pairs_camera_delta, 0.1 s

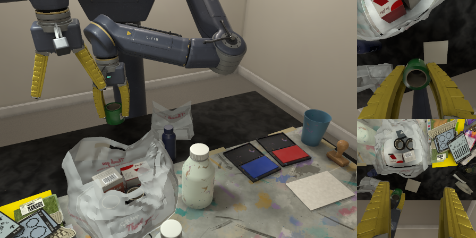R -247 -64 658, 0 84 54, -95 16 -26, 110. L -197 -17 886, 2 88 47, -99 7 -8, 47. Camera 592, 0 -84 -54

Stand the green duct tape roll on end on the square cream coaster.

R: position x=+0 y=+0 z=+0 rotation rx=+0.0 ry=+0.0 rz=-0.1 | L: position x=-40 y=+27 z=+8 rotation rx=-0.4 ry=-0.2 rz=+0.3 grip=-10
